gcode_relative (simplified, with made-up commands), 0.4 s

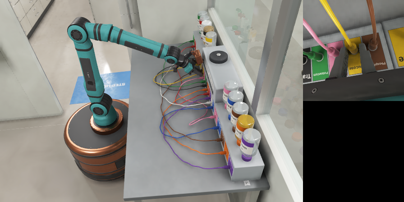R 772 -3 59, 72 11 -68, -15 99 0, 22. Camera 733 -1285 1031, -16 72 -68, 99 12 -11

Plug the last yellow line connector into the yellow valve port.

G91 G1 X-17.7 Y-2.3 Z20.6
